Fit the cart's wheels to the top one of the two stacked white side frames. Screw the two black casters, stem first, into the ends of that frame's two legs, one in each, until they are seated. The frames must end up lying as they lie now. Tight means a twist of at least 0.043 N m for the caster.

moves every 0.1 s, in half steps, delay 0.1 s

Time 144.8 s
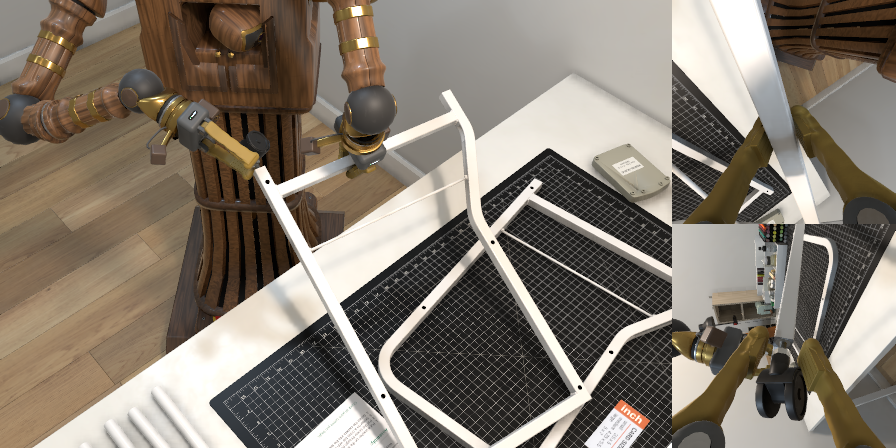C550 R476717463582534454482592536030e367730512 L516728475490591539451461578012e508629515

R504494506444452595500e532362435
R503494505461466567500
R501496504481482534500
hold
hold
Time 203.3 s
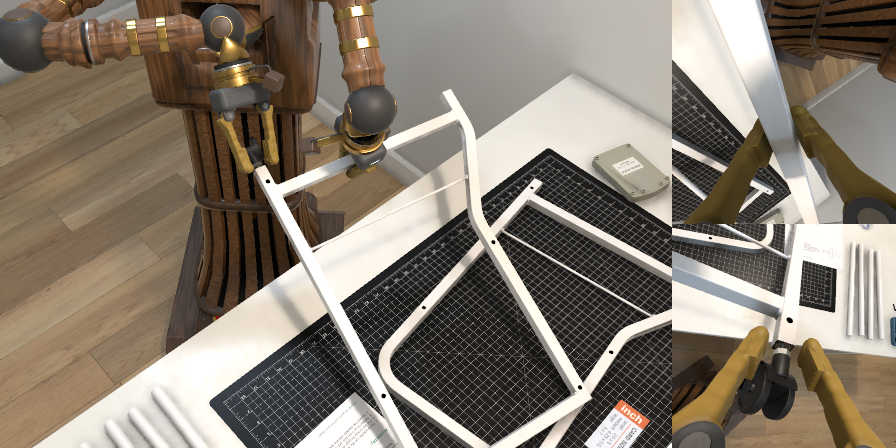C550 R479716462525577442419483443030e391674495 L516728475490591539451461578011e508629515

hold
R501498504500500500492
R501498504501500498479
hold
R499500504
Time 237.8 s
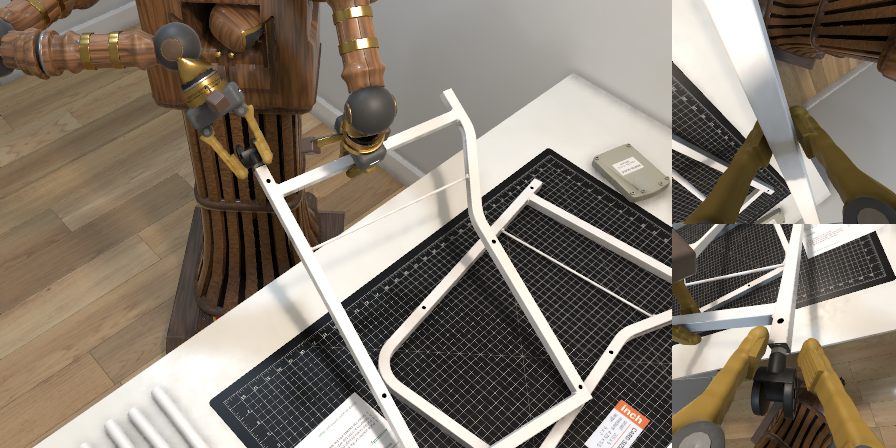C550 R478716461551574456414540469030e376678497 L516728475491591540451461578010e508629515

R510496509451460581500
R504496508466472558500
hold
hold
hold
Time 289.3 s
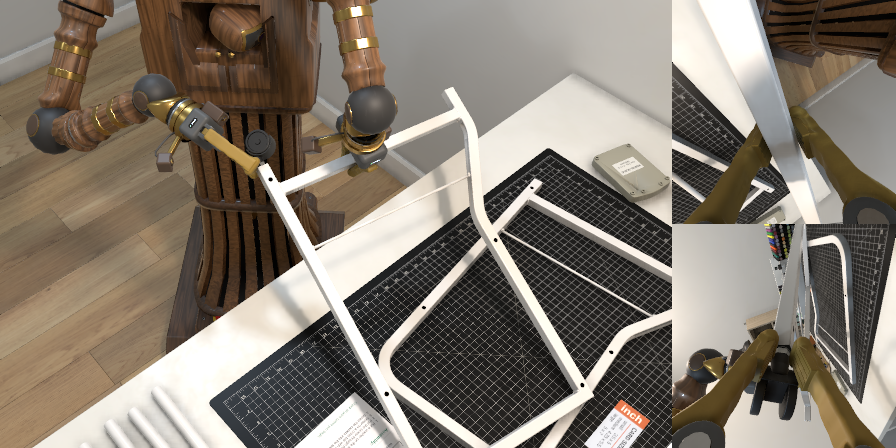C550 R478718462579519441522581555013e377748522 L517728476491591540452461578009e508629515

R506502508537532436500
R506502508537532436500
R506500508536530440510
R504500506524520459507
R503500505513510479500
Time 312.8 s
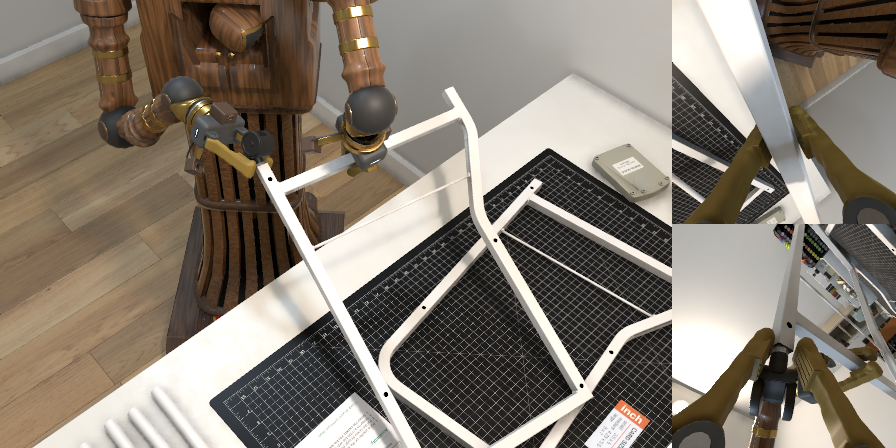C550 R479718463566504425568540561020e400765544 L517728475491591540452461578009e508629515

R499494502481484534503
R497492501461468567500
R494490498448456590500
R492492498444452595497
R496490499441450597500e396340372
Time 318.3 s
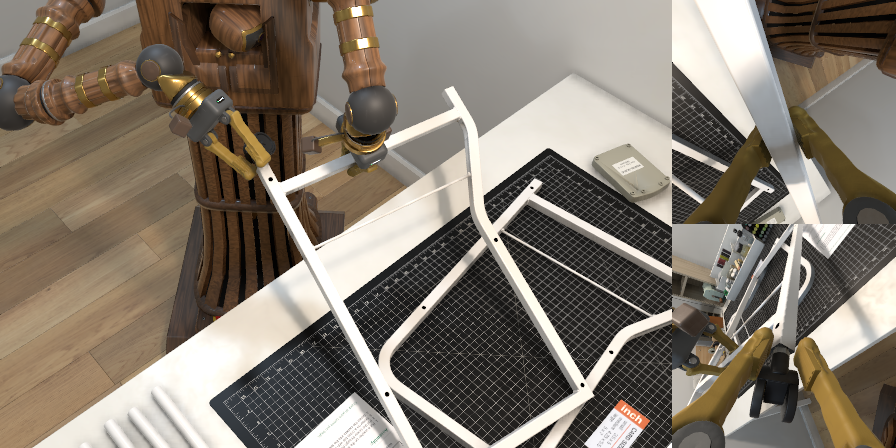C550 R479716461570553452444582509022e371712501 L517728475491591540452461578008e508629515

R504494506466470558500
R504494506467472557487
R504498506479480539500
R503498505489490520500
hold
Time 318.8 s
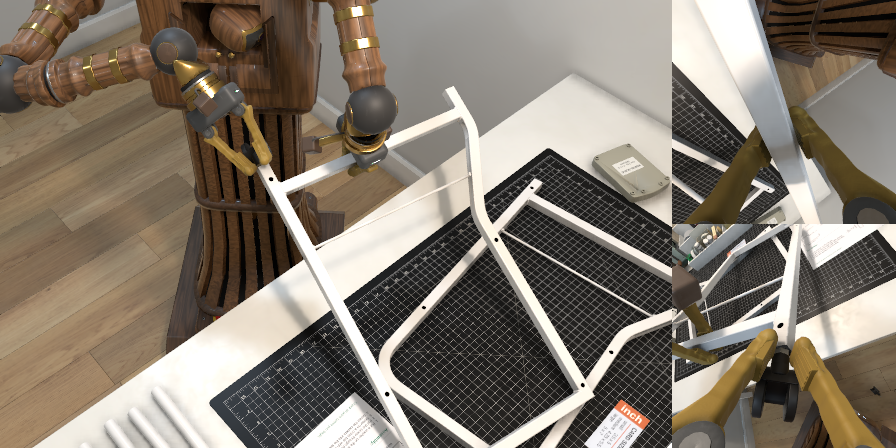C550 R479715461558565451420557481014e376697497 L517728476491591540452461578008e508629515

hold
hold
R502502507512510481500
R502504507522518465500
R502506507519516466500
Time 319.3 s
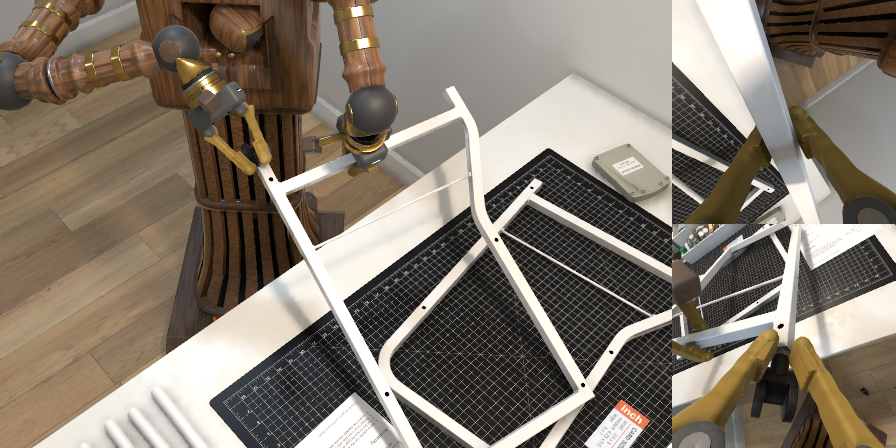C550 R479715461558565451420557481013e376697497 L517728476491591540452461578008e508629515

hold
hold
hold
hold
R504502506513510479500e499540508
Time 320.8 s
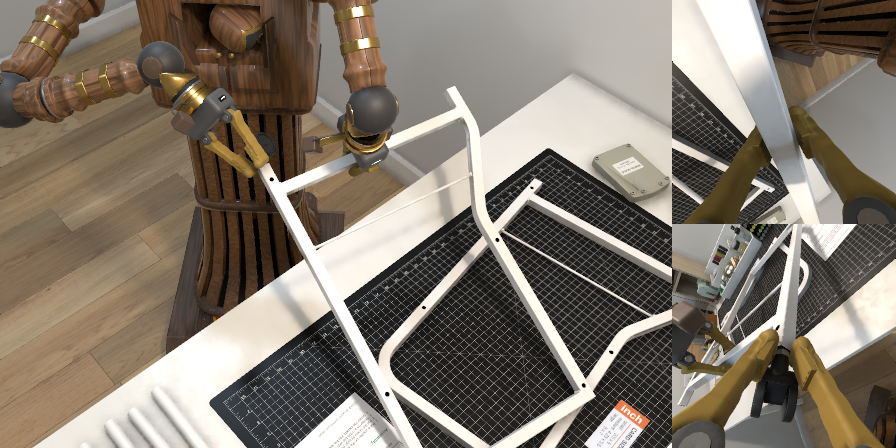C550 R479715461569554452442581507012e371710501 L517728476491591540452461579008e508629515

hold
hold
hold
hold
R510500508503500499510
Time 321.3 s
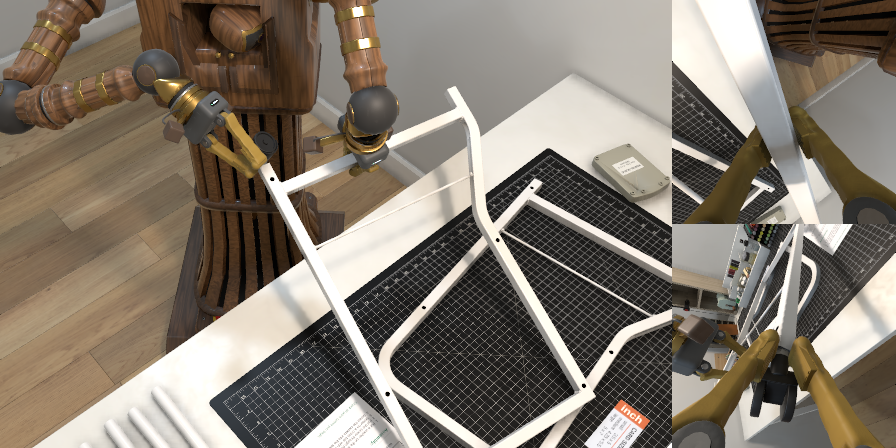C550 R479716461573548451454587516012e370716503 L517728476492591540452461579008e508629515

hold
hold
R506502506501498498500
R504502506499500497500
R504502506495502503500
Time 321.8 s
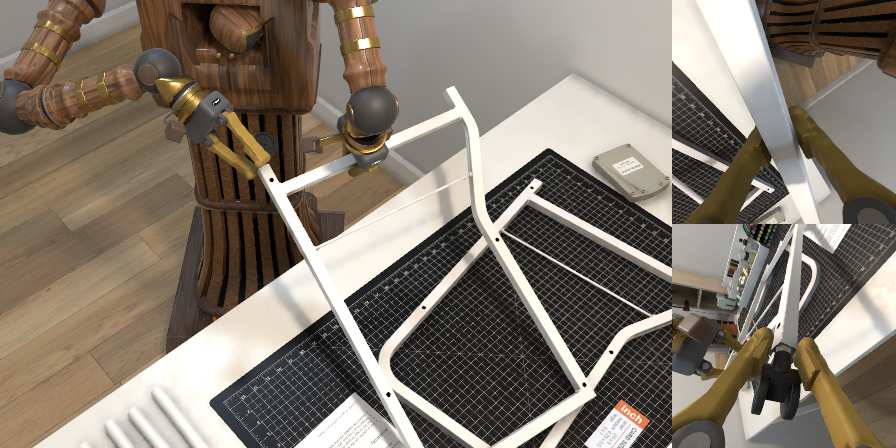C550 R479716461573548451454587517022e371716503 L517728475491591540452461578008e508629515

R506500506492506506500
R506498506494506506500
hold
hold
hold
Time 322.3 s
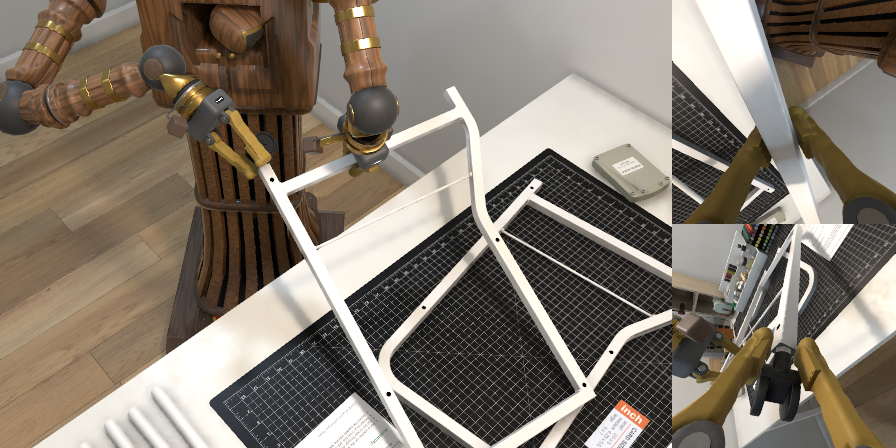C550 R479716461570548447452586515023e372715502 L517728476491591540452461578008e508629515

R506502508498500499497
R506504508498500499490
R506504508498500499490
R506502506499500496490
R508502507508508482492
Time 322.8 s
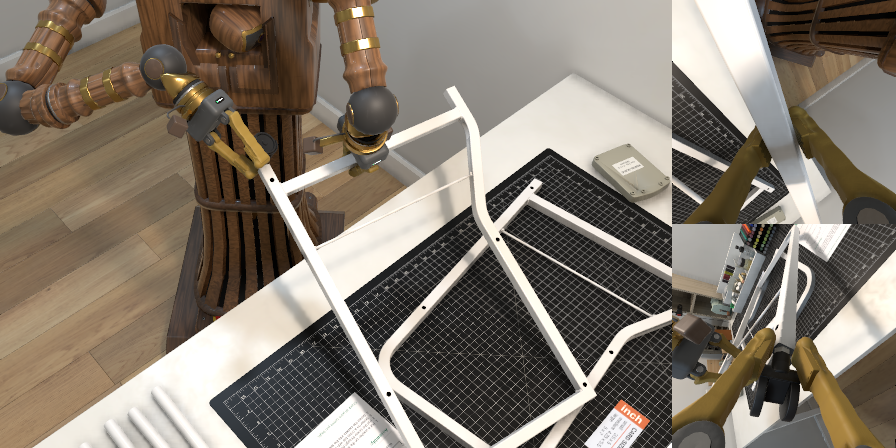C550 R479716461569549447451586515016e372715502 L517728476491591540452461578008e508629515

R508504509517516466500
R508506509526522454500
R508506509526520452500
R508504507519514466500
R510502508510506482500
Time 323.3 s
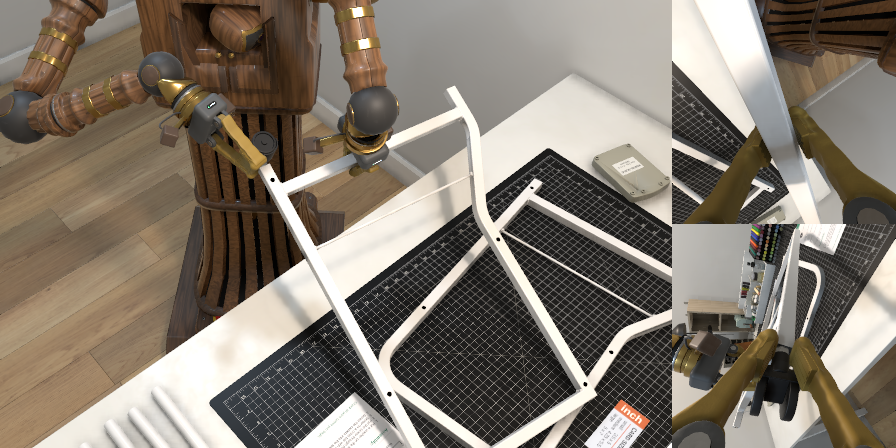C550 R479716461573539443475592531014e372726507 L518728476492591540452461578008e508629515

hold
hold
hold
R508502507500498500510
R508502507500498500508
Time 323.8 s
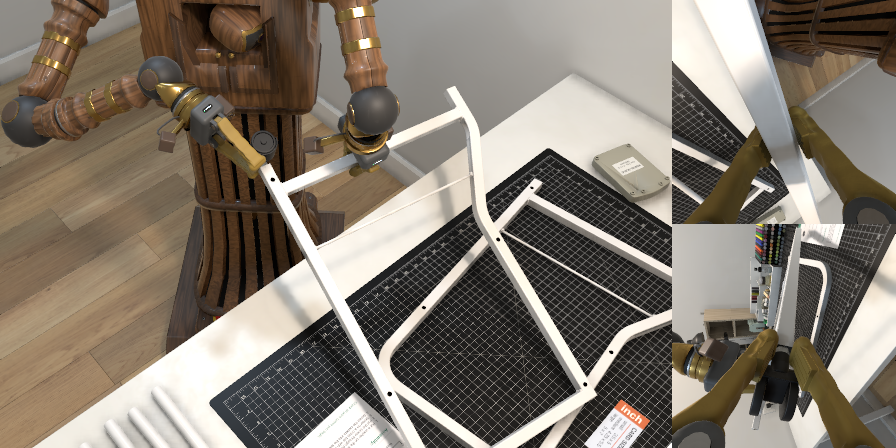C550 R479716461574536443483592535014e373729508 L518728476491591540452461578008e508629515

hold
hold
R504500508504502493500
R506502508520508464500e510552533
R507504511538516435497e523596564
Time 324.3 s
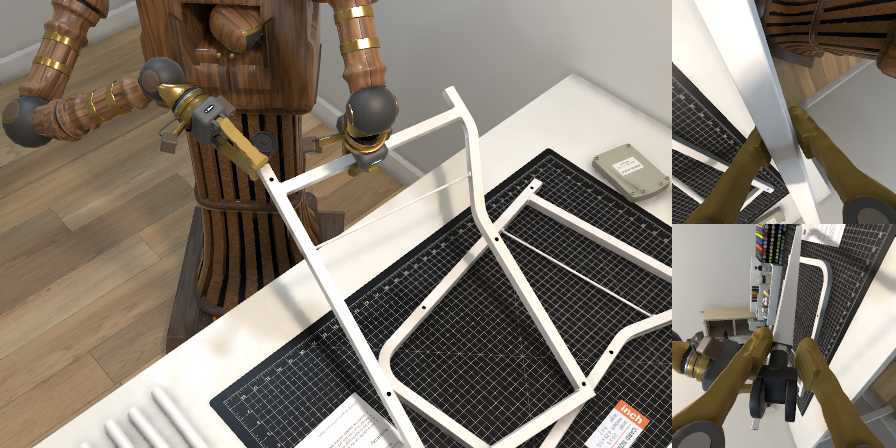C550 R479717461574535443483592535023e373730508 L517728476491591540452461578008e508629515

R508506509549528413500
R508508509551534414500
R506508506539528439504
hold
hold
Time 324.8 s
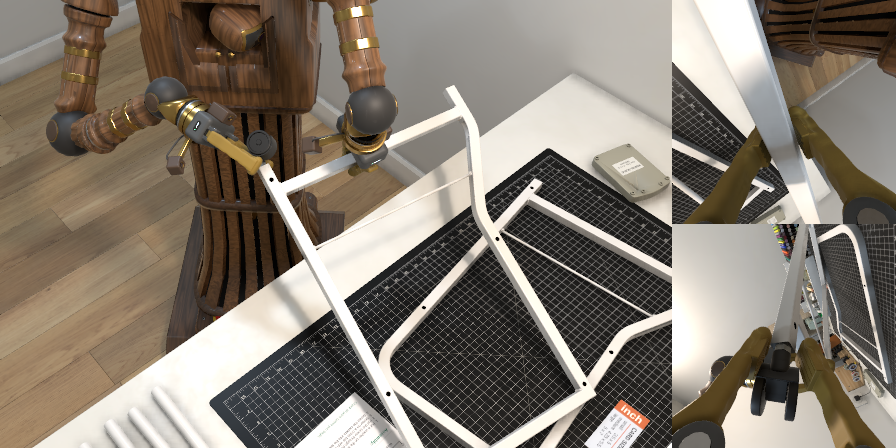C550 R480717462576511436539572557026e384754527 L517728476492591540452461578008e508629515

R505504504
hold
hold
R505504504506498502500
R503506503508498502490
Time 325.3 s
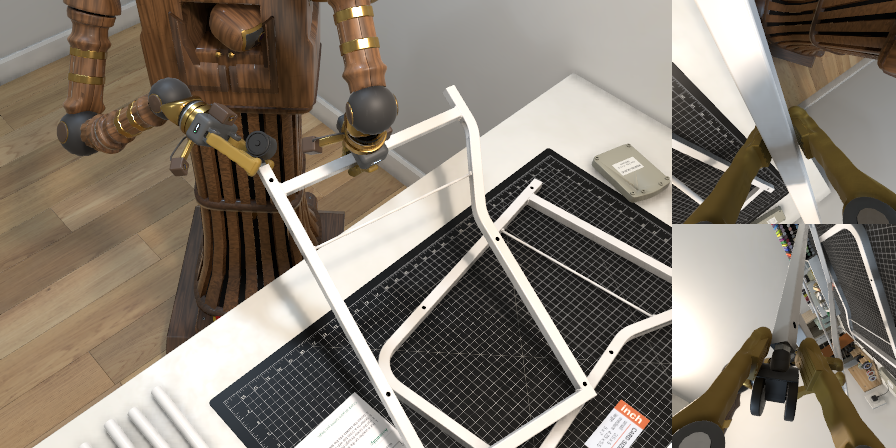C550 R480717462575510434543569558025e385756529 L517728476491591540452461578008e508629515

hold
hold
hold
R505506504506498502500
hold
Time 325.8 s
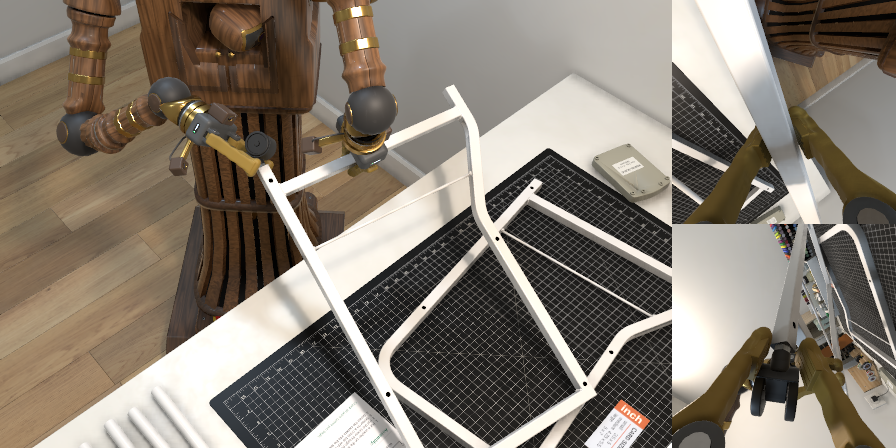C550 R480717462574511434543569559025e385755529 L517728476491591540452461578008e508629515

hold
R505506504506498502510
R505504504506498502505
R505504504
hold
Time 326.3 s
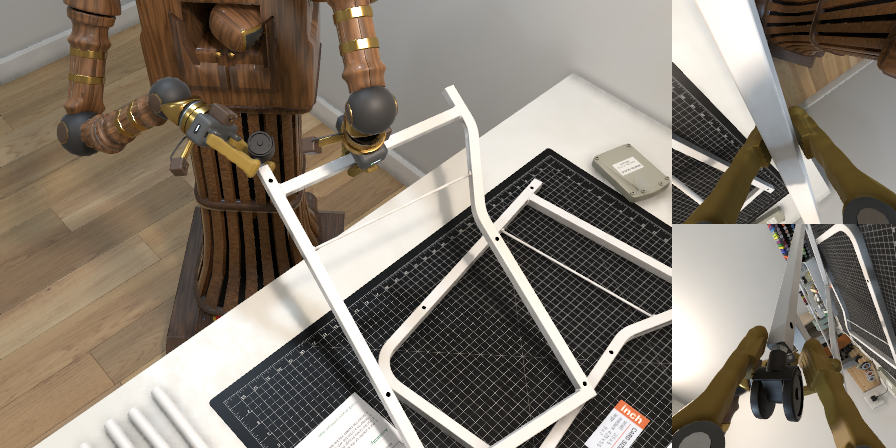C550 R480718462574512434542568560035e386755529 L517728475491591540452461578008e508629515

R501502504
R496504505504498501500
R490506505504498501489
hold
hold
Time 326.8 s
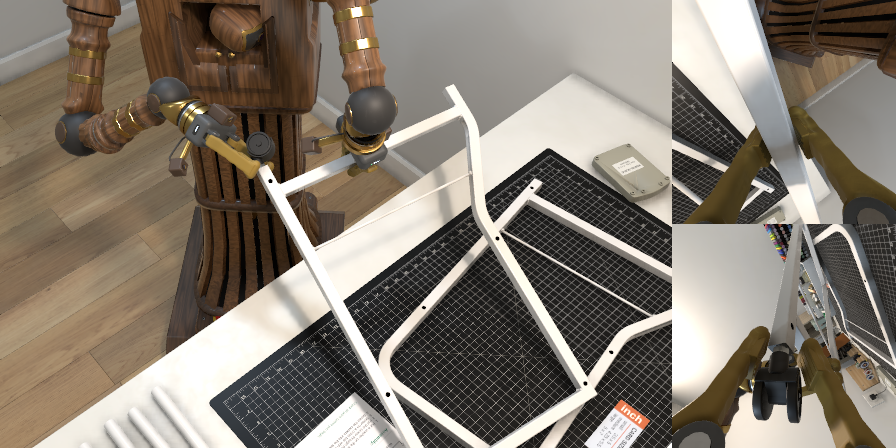C550 R479718462575513435541567561027e385755528 L517728476491591540452461578008e508629515

hold
hold
hold
hold
hold
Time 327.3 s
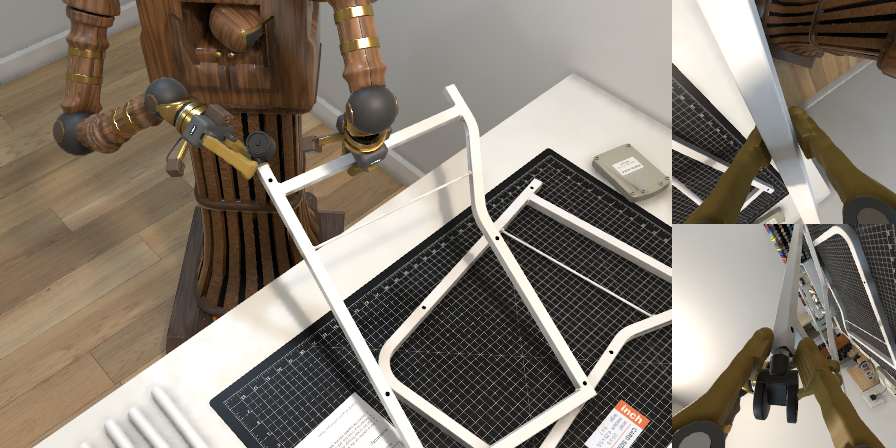C550 R478719462575513435542567561021e384755529 L517728476491591540452461578008e508629515

R503500505502498501487
hold
hold
R506500508
hold
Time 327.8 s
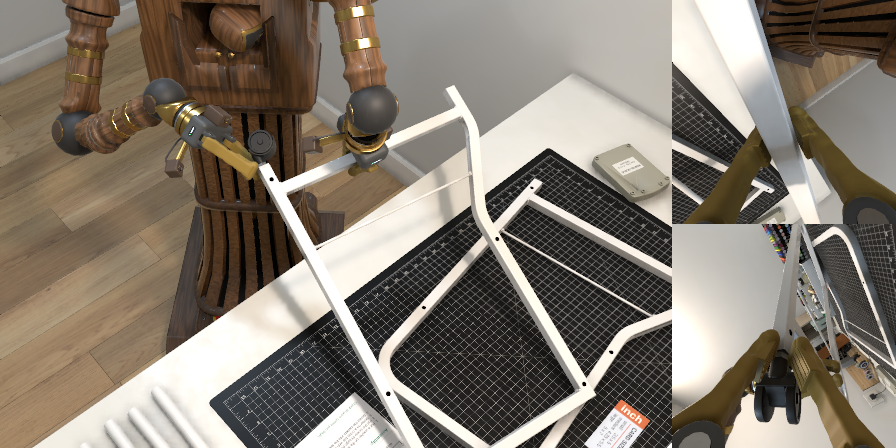C550 R478719461575514435542567562008e383755528 L517728476491591540452461578008e508629515

R506498508499498502497
hold
hold
R510498509498498499508
hold
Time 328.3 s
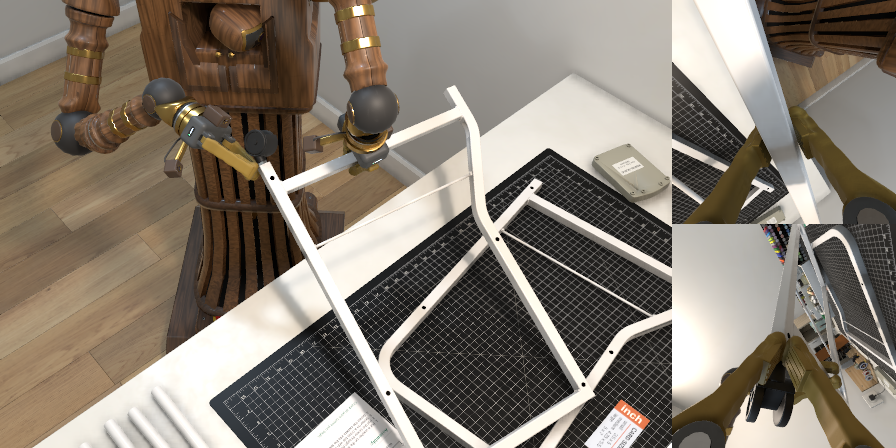C550 R478719461574514435541567562000e383754528 L517728476491591540452461578008e508629515

hold
R508496509500498500500
hold
hold
R499498504500500500500 L501496504
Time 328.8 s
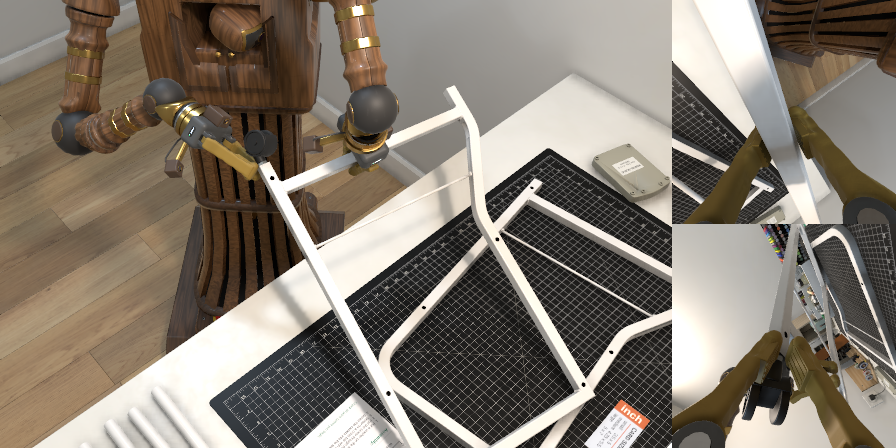C550 R478719462574514435541567562006e383755529 L517727476491591540452461578008e508629515

hold
hold
hold
hold
R498494506491496510504
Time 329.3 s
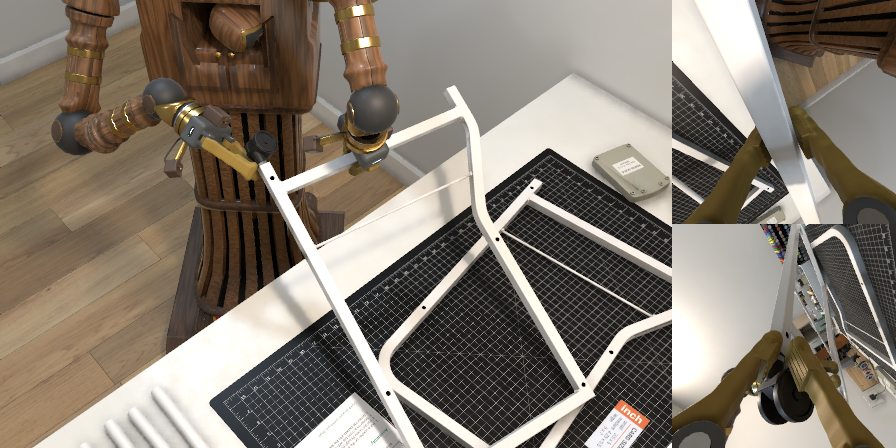C550 R478719462574514435542566562006e383755529 L517728476491591540452461578008e508629515

R496492507479488520514
R491490503467476542500
R487492500459466562500
R489488496451460579500
R495486496446456588504
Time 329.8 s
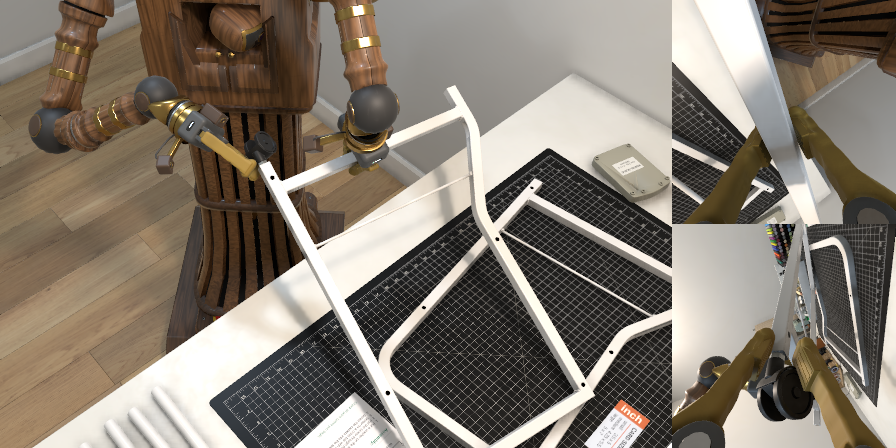C550 R477718461578520441518583553020e374745520 L517728476491591540452461578008e508629515

R499482496445454593500
R503482499444456595500e501342425
R506482500446456594500e524358438
R511484506448456590500
R513486506448456588500
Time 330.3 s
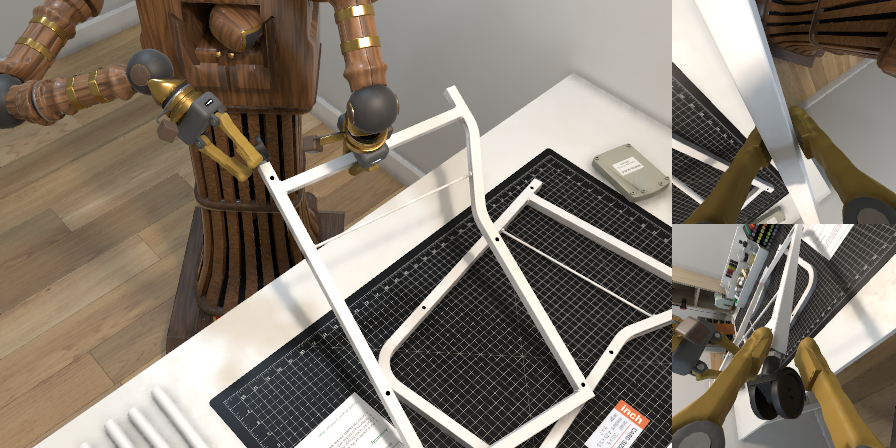C550 R477715460568554451439579503024e370704500 L517728476491591540452461578008e508628515

R511490510448460582500
R508492507465474556500
R506496508483488528500
hold
hold
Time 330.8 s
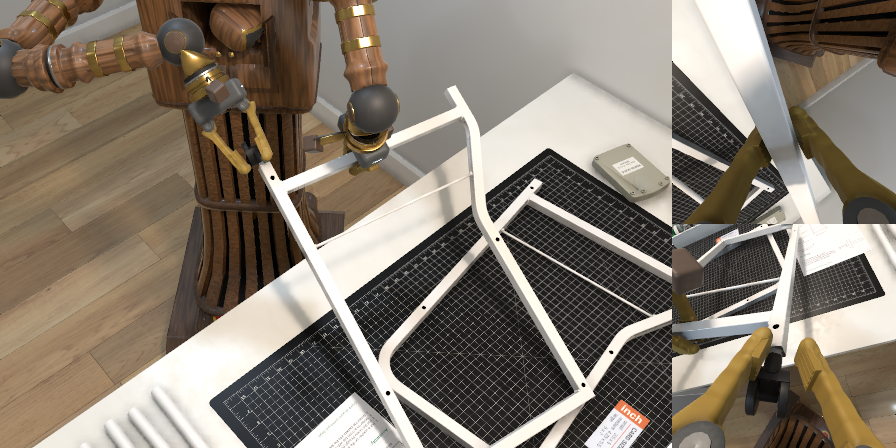C550 R479713460552567447414542470024e377689496 L517728476491591540452461578008e508628515

R501498504
hold
R501498504500500500497
R507498504499500497497
R513500506499502497500
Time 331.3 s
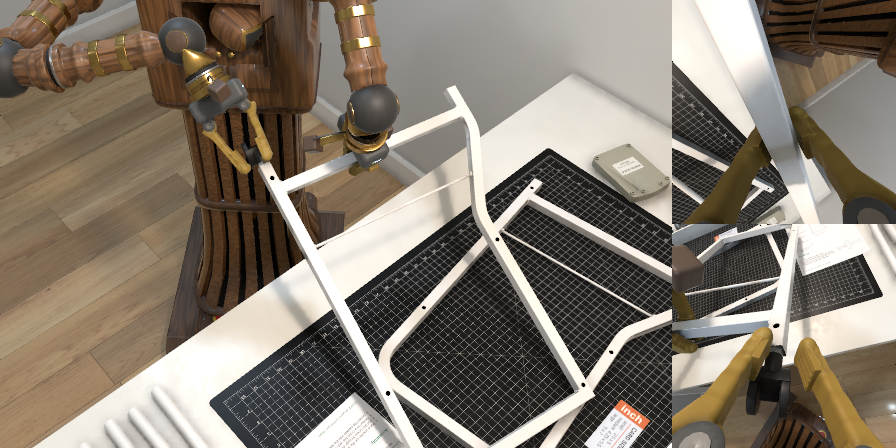C550 R479713461551568447414541469021e377689496 L517728476491591540452461578008e508628515

R512504508
R508504509
hold
R503500505
hold
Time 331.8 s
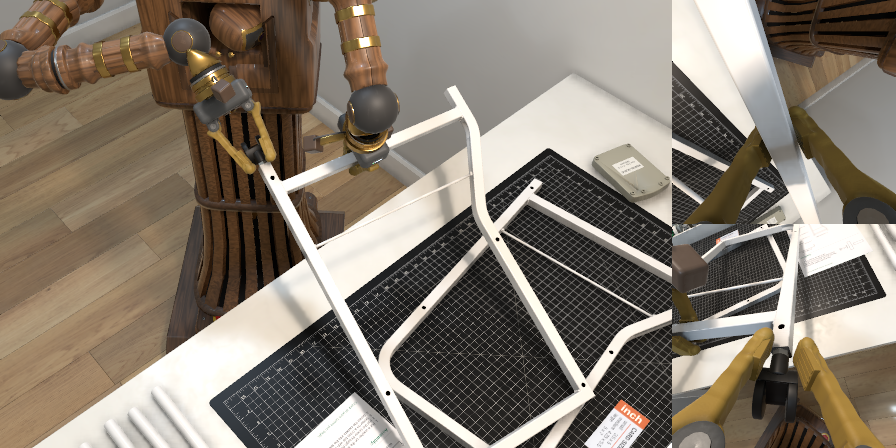C550 R480714461552567446414542470021e379690496 L517728476491591540452461578008e508628515

hold
R501500504
hold
R501500504497500501500
hold
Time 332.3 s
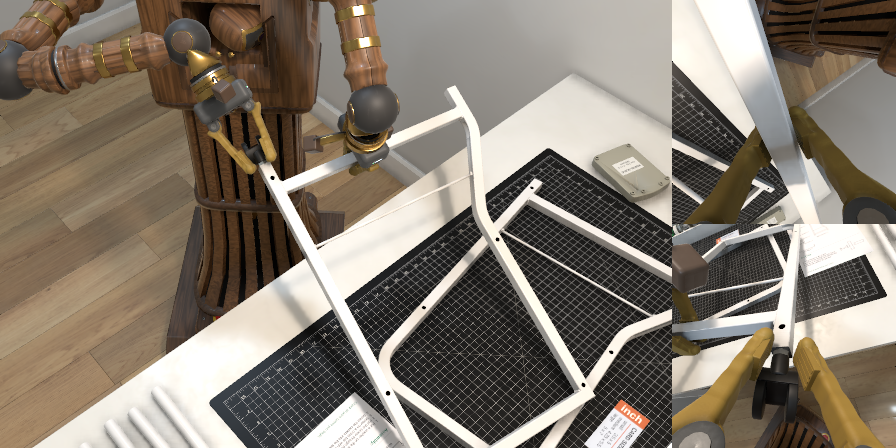C550 R480714461552567446414542470021e379690495 L517728476491591540452461578008e508628515

R503502505497500501489
hold
hold
hold
L497494503
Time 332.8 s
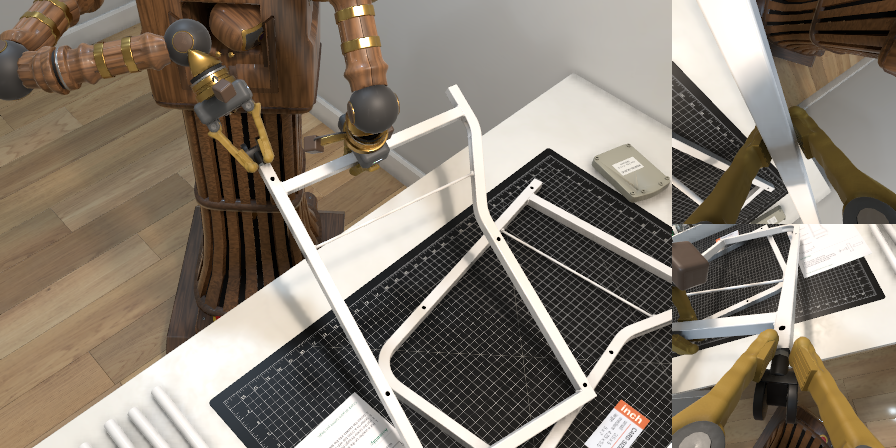C550 R480714461551566445414541469013e379690495 L518728476491591540452461578008e508628515

hold
hold
hold
R503500505512508483500
R502500507521516469500
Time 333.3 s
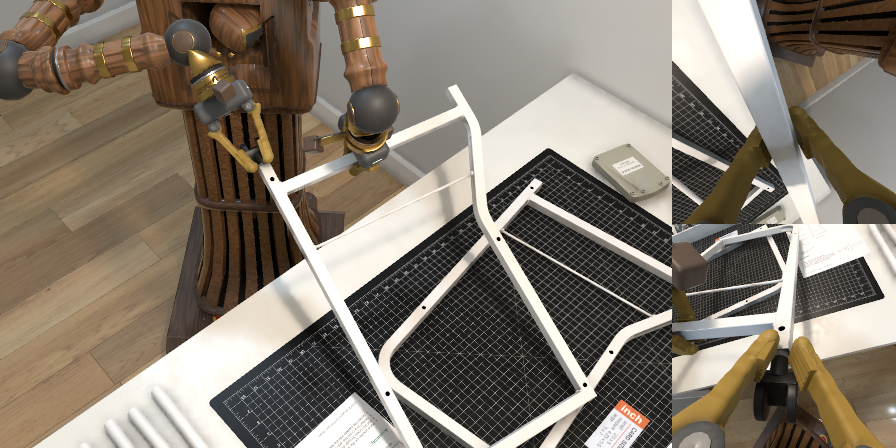C550 R480714461551566445414541469012e379690495 L518728476491591540452461578008e508628515

R502502507520514471500
R502500507510508482500
hold
hold
hold
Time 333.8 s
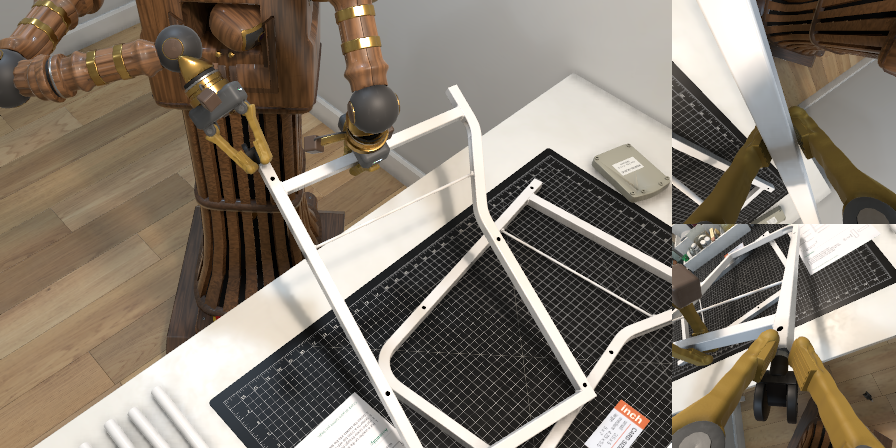C550 R480714461557563447420556481012e376695497 L518728476491591540452461579008e508628515

R504500508500500500508
hold
hold
hold
R501500504506506489500
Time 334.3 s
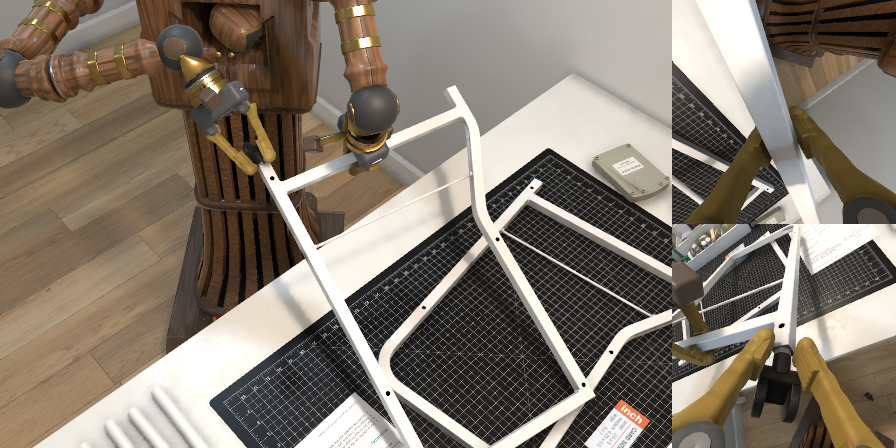C550 R480714461557563447420557481020e376695496 L517728476491591540452461578008e508628515

R498500506517516468500e488554511
R498502506526526454500
R496502505527528448500
R499502504521522461500
R501502504512512476500
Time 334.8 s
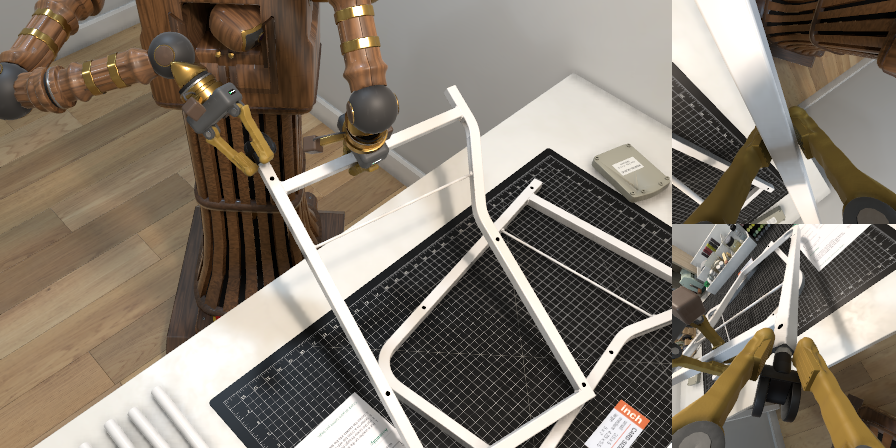C550 R480715461564556447434575498020e373704499 L517728476491591540452461578008e508629515

hold
hold
hold
hold
R501502503500500500490
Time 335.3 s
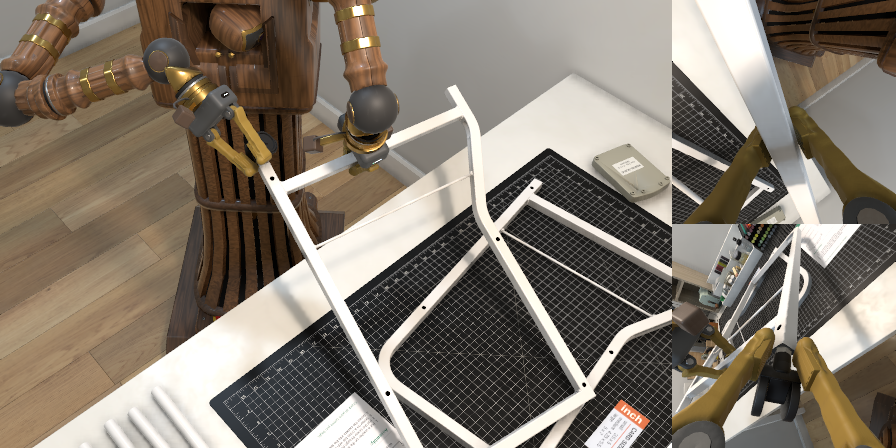C550 R479715461567552447442581506020e372709500 L517728476491591540452461578008e508629515

R501502503500500500490
R501502503500500500490
hold
R503500503
hold
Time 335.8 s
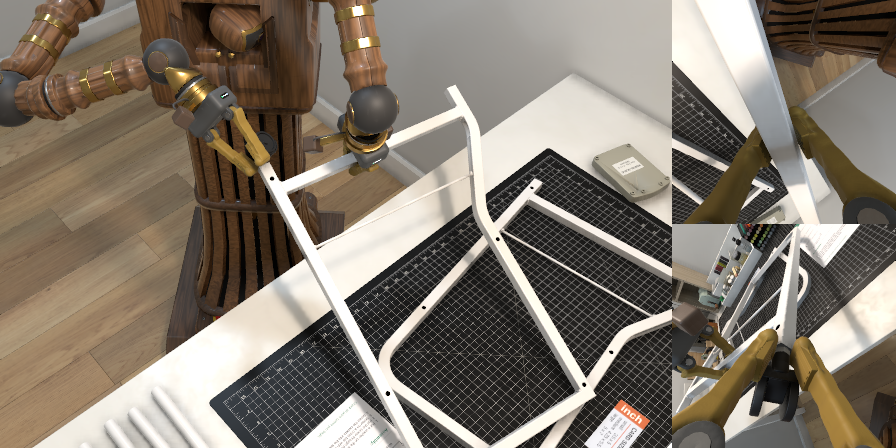C550 R479715461567552447442581506014e372709500 L517728476491591540452461578008e508629515

R503500503499500502490
hold
hold
hold
R503502503507508485500
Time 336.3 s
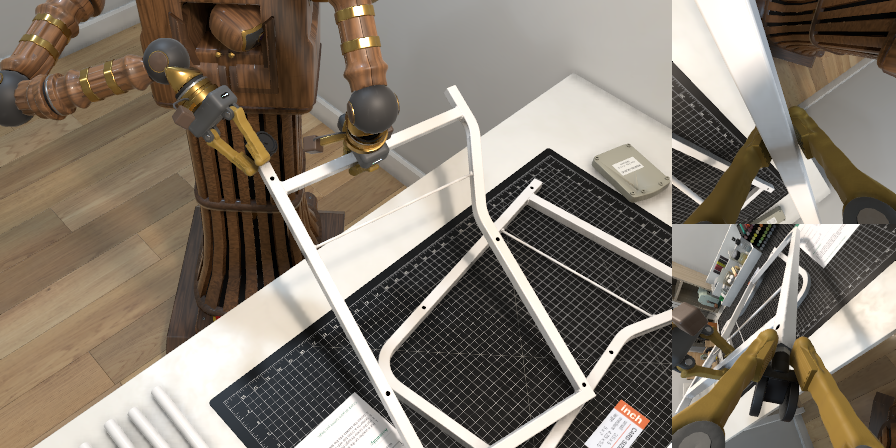C550 R479715461566552447441581506014e372708500 L517728476491591540452461578008e508629515

R503504503514514475500
R503504503512512476500
hold
hold
R505502504501500498500
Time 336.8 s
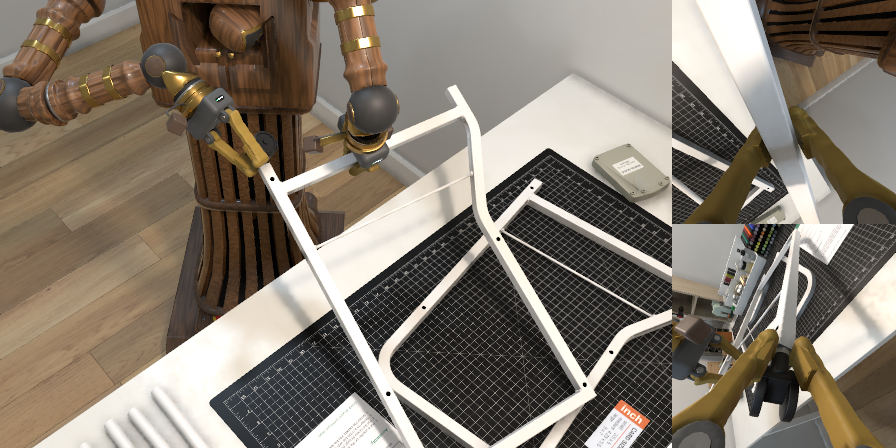C550 R479716461569548445452586515013e371714502 L518728476491591540452461578008e508629515

hold
R505502504501500496500
R504502506509506486500
R504502506517510474500
R504502506514510475500
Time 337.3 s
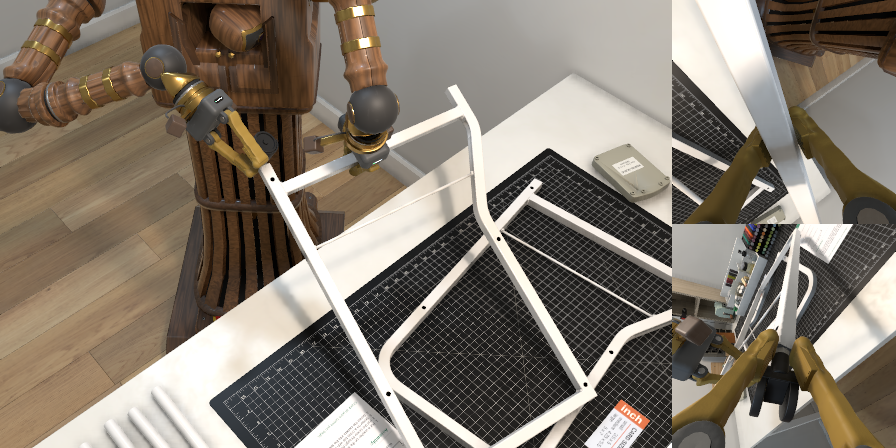C550 R479716461569547445455588517013e371715502 L518728476492591540452461578008e508629515

hold
hold
hold
hold
R508502507508506488500
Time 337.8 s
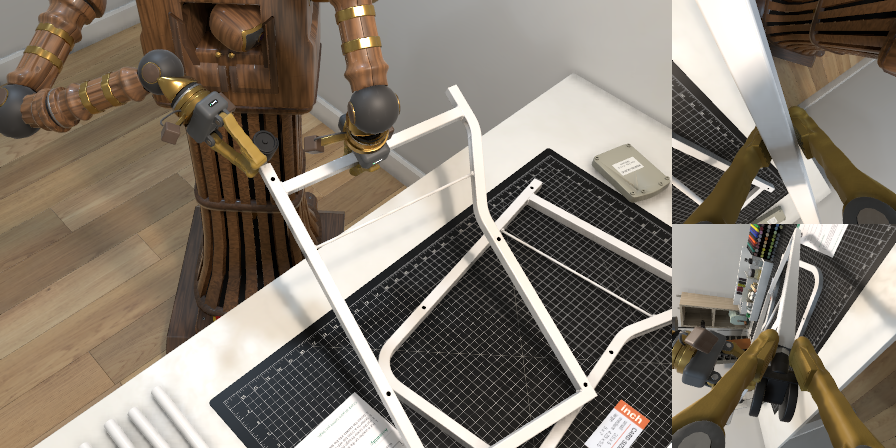C550 R479716461572543445465590525012e371720504 L518728476491591540452461578008e508629515

R508502509514510477500
R508502509514510477500
R508500507
hold
hold
